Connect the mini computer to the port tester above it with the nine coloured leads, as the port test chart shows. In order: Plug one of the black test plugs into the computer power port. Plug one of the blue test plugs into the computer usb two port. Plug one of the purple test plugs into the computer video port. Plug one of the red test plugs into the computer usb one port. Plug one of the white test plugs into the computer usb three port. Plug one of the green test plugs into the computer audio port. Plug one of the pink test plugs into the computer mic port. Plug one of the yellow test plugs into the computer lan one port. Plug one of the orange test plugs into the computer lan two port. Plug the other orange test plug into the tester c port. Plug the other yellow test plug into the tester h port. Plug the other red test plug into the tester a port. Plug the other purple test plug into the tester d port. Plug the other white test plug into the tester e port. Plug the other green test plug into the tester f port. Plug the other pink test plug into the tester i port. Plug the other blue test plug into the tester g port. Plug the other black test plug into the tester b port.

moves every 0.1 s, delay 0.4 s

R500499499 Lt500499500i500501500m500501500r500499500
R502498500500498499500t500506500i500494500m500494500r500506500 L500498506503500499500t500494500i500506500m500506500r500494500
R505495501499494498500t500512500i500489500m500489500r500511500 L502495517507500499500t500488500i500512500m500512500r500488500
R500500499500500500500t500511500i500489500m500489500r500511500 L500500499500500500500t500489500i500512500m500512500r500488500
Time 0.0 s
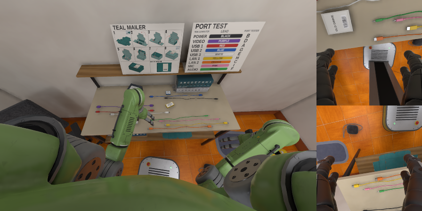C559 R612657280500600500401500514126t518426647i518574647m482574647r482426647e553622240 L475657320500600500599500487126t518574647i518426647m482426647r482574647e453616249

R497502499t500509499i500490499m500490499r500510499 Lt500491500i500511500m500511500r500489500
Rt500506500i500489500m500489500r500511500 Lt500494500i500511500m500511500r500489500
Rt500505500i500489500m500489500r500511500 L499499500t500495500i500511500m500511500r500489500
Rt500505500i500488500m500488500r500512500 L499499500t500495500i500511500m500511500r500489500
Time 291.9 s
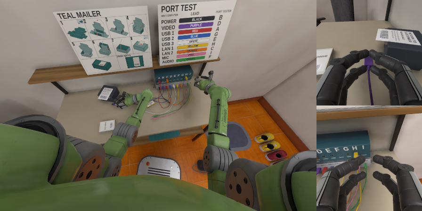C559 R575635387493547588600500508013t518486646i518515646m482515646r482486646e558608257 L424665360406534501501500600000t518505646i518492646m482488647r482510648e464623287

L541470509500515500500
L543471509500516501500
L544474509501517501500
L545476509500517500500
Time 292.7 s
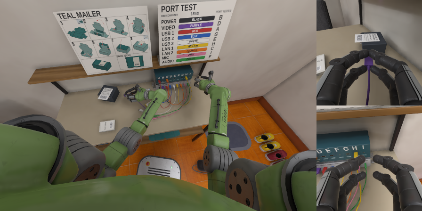C559 R575635387493547588600500508013t518486646i518515646m482515646r482486646e558608257 L452647366412534533536500593000t518505646i518492646m482488647r482510648e469619278

L549490511500519499500
L549493511500519499500
L549496511501520500500t500498499
L549500511501520500500
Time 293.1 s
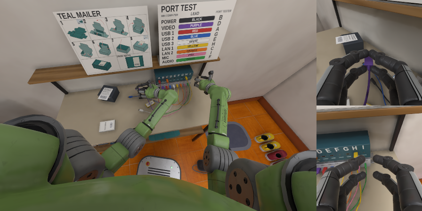C559 R575635387493547588600500508013t518486646i518515646m482515646r482486646e558608257 L473638372424534555559501581000t518505646i518492646m482488647r482510648e473618276

L548504511500519499500
L548507511500519499500
L548510511500520499500
L545514512500519499500
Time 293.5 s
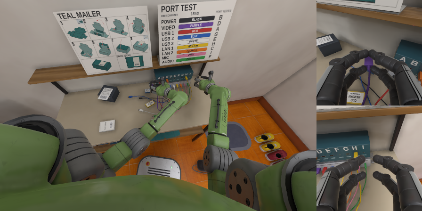C559 R575635387493547588600500508013t518486646i518515646m482515646r482486646e558608257 L496635377442534575579501561000t518505646i518492646m482488647r482510648e478618276

L537519512500516499500
L526523512500512500500
L513523512500507499500
L503520510500504499500
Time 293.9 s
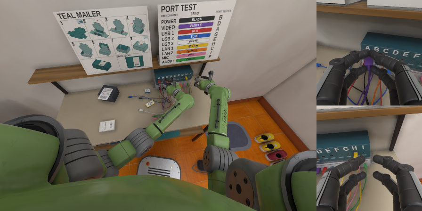C559 R575635387493547588600500508013t518486646i518515646m482515646r482486646e557608257 L518637383465534588593501536000t518505646i518492646m482488647r482510648e482618277

L498512505
hold
hold
hold
